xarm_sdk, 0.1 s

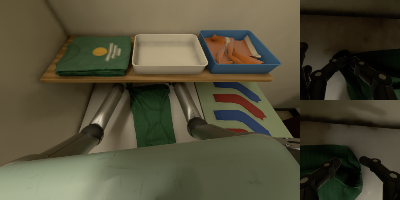R 700 -212 825, 45 -3 -89, 5 -100 5, 32, tips 0 -26 145, 23 102 129, 0 24 147, -23 102 129. L 707 108 816, 51 1 -86, -10 -99 -8, 0, tips 0 7 146, 23 -78 145, 0 -9 148, -23 -77 145. Base. Head -6 59. Camera 123 -8 1511, 51 -6 -86, -11 -99 0
right.set_servo_cartesian([699.9, -212.2, 824.8, 176.7, -26.5, 4.1])
right.set_gripper_position(217)
right.move_thumb(0.0, -25.6, 144.7)
right.move_index(23.0, 102.4, 128.9)
right.move_middle(0.0, 24.3, 146.6)
right.move_ring(-23.0, 102.4, 129.0)
left.set_servo_cartesian([707.2, 108.2, 815.6, -175.0, -30.0, -8.4])
left.set_gripper_position(0)
left.move_thumb(0.0, 7.1, 146.1)
left.move_index(23.0, -77.8, 145.2)
left.move_middle(0.0, -8.6, 147.6)
left.move_ring(-23.0, -77.4, 145.1)
base.move(0.0, 0.0, 0.0)
head.move(-6.3, 58.8)

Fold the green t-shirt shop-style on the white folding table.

right.set_servo_cartesian([701.2, -215.3, 816.2, 177.0, -26.5, 3.7])
right.set_gripper_position(216)
right.move_thumb(0.0, -25.5, 144.8)
right.move_index(23.0, 102.5, 128.8)
right.move_middle(0.0, 24.6, 146.7)
right.move_ring(-23.0, 102.3, 129.1)
left.set_servo_cartesian([707.7, 108.4, 815.4, -175.0, -30.0, -8.4])
left.move_thumb(0.0, -28.3, 121.5)
left.move_index(23.0, -77.4, 145.4)
left.move_middle(0.0, 40.1, 108.1)
left.move_ring(-23.0, -77.2, 145.2)
base.move(0.1, 0.0, 0.0)
